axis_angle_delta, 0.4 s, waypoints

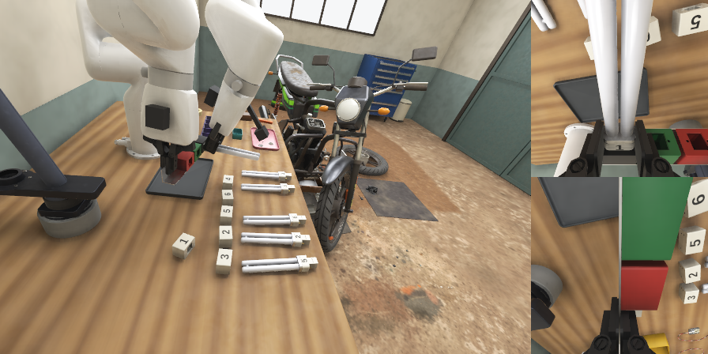R 203 28 158, -5 -17 -98, 96 -27 -1, 1. L 289 137 161, -32 9 -94, -27 -96 0, 31. Camera 317 -411 442, 17 81 -56, 98 -10 16

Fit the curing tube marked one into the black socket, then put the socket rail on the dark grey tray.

right position: 0.1 0.1 0.1; rotation: 0.02 -0.72 -0.69 0.7; gripper: 0.0
left position: -0.1 0.0 0.0; gripper: 4.6
